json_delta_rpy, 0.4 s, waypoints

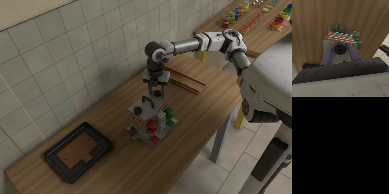R 633 145 160, 0 0 -100, -82 -57 0, 46. Base. Camera 53 582 856, 60 -39 -70, -60 -80 -7

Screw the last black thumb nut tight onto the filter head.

{"arm": {"position": {"x": 0.2, "y": -0.4, "z": -0.2}, "rotation": {"roll": -0.1, "pitch": -0.1, "yaw": 53.4}}}
